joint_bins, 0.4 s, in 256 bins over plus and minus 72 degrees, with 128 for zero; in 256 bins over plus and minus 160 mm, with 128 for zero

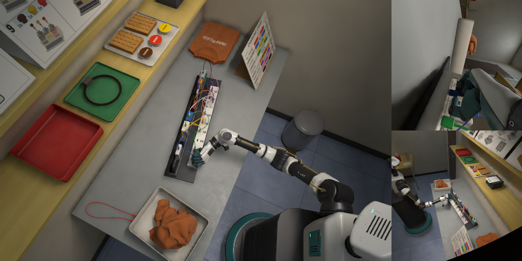R joints 25 37 75 98 -62 -134, 611 -346 60, 88 13 -47, -8 99 13, 13, tips 18 27 106, 17 67 108, 7 43 74, -10 41 65, -21 39 60. Torso joints 336. Base. Camera 518 130 1352, 7 -45 -89, -98 -19 2

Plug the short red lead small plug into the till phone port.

136 144 128 148 102 172 35 128 128 128 128 128 128 128 128 128 128 128 128 128 128 128 128 128 128 128
